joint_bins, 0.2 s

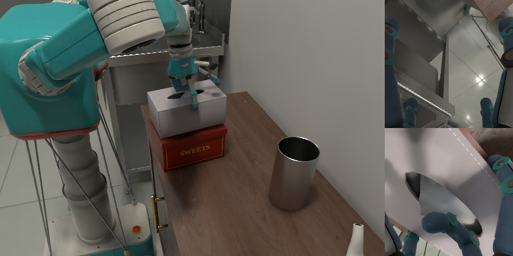R joints 120 76 -105 128 -73 70 63, 376 -239 201, 11 1 -99, -99 -11 -11, 66, tips 0 -97 106, 60 0 125, 0 -17 79, -64 0 124. L joints 90 62 -56 123 -70 101 -7, 352 192 247, 0 0 -100, 0 -100 0, 126, tips 0 73 123, 73 0 123, 0 -73 123, -73 0 123. Torso joints 393. Camera 192 -976 613, 22 80 -56, 96 -26 0

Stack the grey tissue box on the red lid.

128 128 128 128 128 128 128 134 128 128 128 128 128 128 128 128 128 128 128 128 128 128 128 128 128 128 128 255 128 128 128 128 128 128 128 128 128 128 128 128 128
